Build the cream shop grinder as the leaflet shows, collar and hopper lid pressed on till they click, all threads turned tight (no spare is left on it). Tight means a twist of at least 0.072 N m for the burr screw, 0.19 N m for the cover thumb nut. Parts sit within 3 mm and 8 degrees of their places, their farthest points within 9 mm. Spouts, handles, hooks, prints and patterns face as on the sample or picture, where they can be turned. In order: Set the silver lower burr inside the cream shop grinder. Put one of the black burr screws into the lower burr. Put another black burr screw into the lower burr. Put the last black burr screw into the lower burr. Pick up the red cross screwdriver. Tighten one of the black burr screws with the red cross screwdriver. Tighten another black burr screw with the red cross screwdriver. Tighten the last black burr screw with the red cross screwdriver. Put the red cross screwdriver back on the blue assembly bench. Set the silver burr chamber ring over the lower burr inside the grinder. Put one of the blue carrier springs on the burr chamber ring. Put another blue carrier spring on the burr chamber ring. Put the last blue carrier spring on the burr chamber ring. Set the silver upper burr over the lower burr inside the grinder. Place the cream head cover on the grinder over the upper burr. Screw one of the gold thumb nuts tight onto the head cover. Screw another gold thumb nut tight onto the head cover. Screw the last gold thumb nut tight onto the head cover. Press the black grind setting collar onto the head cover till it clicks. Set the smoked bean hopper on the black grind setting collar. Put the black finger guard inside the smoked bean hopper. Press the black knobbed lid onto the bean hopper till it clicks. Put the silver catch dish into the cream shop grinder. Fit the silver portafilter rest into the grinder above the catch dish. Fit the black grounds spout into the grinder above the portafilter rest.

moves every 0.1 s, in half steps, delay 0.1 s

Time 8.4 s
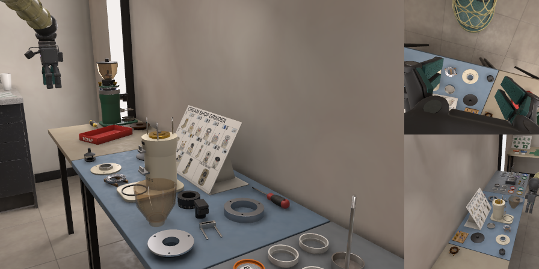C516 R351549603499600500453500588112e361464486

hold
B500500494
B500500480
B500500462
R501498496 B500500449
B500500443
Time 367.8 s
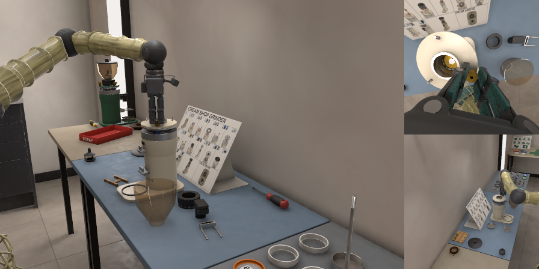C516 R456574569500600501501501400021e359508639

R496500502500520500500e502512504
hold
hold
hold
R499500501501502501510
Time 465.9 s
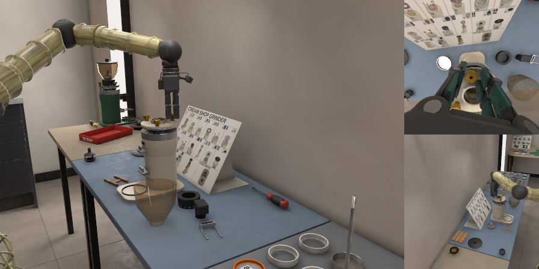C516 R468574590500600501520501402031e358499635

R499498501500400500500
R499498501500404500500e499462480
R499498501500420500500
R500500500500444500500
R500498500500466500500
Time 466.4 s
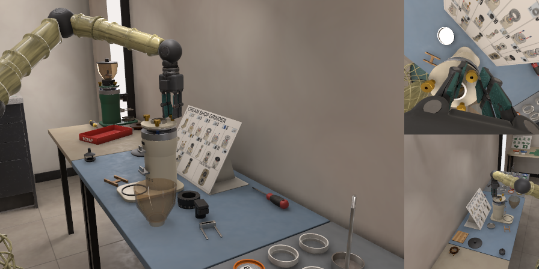C516 R468574590500600500589501454031e358488630

R499500499e500500500
hold
hold
hold
hold
hold
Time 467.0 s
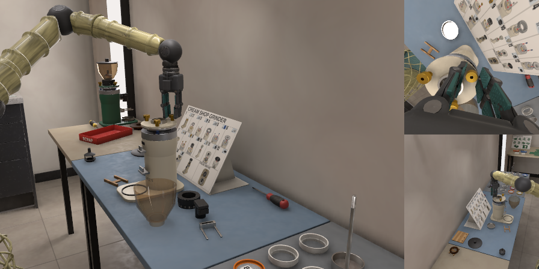C516 R468574590499600500595501468031e358487629

R499500501
R499498501500500500469
hold
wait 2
R500500500500502500500
R500500500500514500500
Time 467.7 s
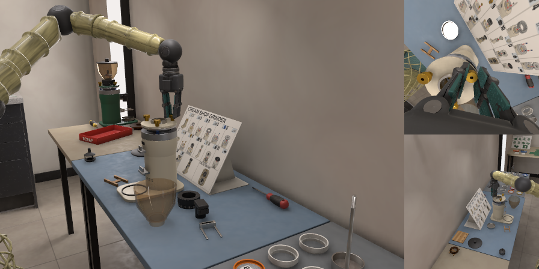C516 R468574590499600500595501468021e358487629

R500500500500528500500
R499500499500536500500
R499500499500534500500e498518511
R499500501500522500500
hold
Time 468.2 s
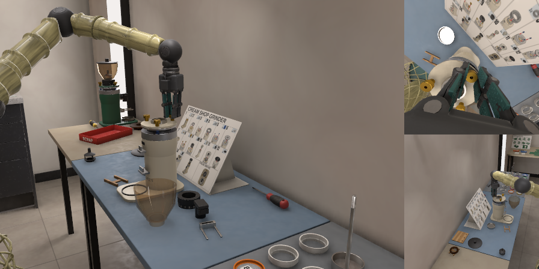C516 R468574590500600501585501448021e358489630

hold
R499500501500508500500
R499500501500516500500
R500500500500524500500
R500500500500532500500
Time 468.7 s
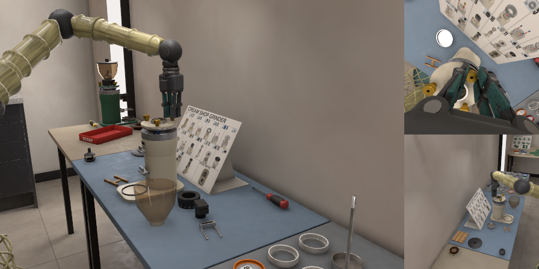C516 R468574590499600500580501440021e358490631

R500500500500528500500e499516510
R499500501500522500500
hold
hold
R499500501501504499511
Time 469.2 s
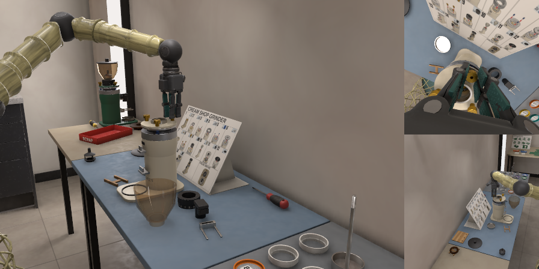C516 R468574590499600500568501426021e358493632

hold
R500498500500504500500
hold
hold
hold
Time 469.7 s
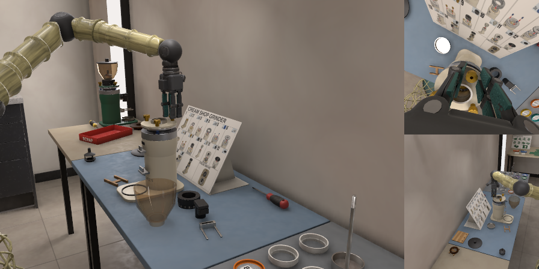C516 R468574590500600501566501425032e358493632

R499490501
R499478501
R499458499
R499442499e490478491
R499446499e491484495
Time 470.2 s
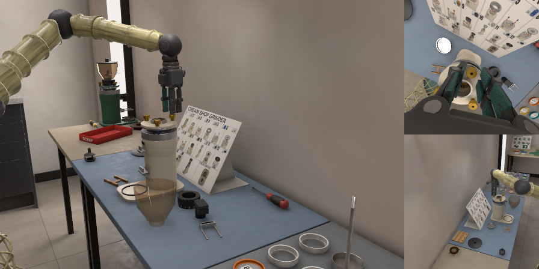C516 R468567591500600501566501425032e357490631

R500460500
R500482503
R500494500
hold
hold
B499500500
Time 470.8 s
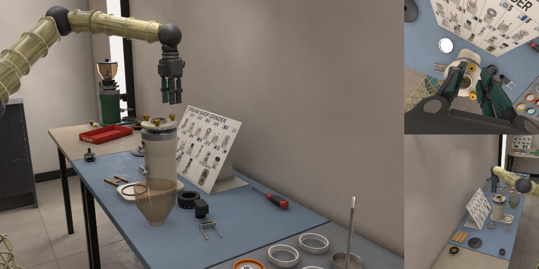C516 R468560591500600501566501425032e356487630

B491500500
R499500499 B478500500
B469500500
B471500500
B483500500
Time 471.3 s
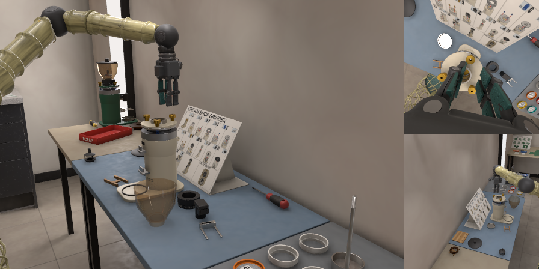C516 R465561583500600501566501425032e352487623

B495500493
B500500477
R501500496 B500500460
B500500448
B500500447
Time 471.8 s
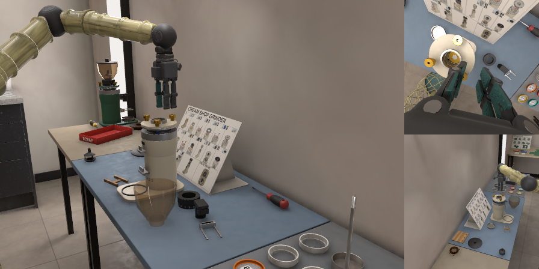C516 R465561571500600500563500422032e356487613

B500500456
B500500472
hold
R497498506
hold
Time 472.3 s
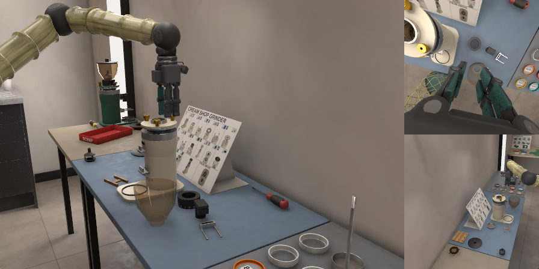C516 R470560538500600501550501413032e368487599

hold
hold
hold
hold
hold
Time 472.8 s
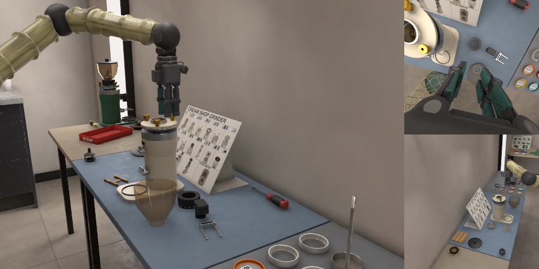C516 R470560539500600501550501413032e368487600

hold
R503518503500500500503
R509540505500500500511
R515568508500502500500e522534509
R520590510500502500511e526546513
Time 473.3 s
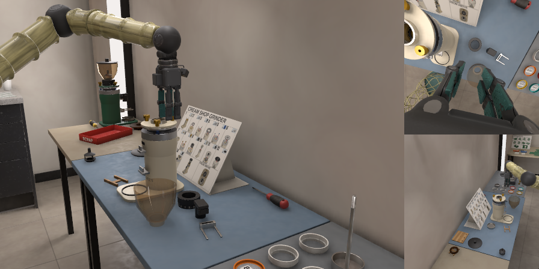C516 R471565539500600501550501413044e369489600

R520606513500502500500e532554513
R520608513500502500512e532556510
R522608512500504500500e533558508
R522606512500504497512e533558506
R522608512e531558504
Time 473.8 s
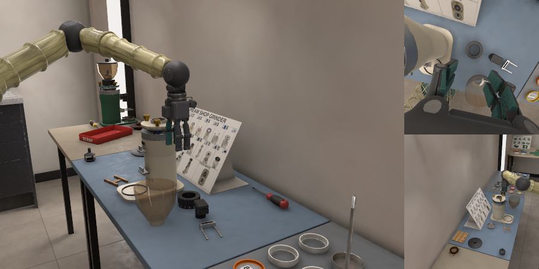C516 R477593542499600500548501412066e378504603

R520608513501502499510e533560503
R520604513e533560500
R522596512500502500509e527556500
R516572509e521542498
R510546507500502497500e511528499
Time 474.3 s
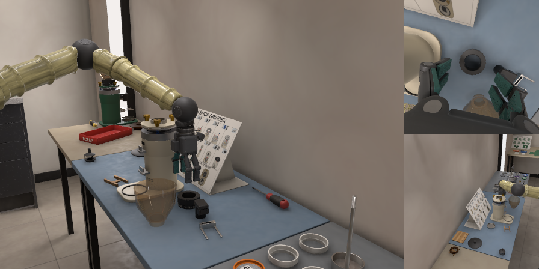C516 R483622546499600500546501411096e387521603

R501522501
hold
hold
hold
hold
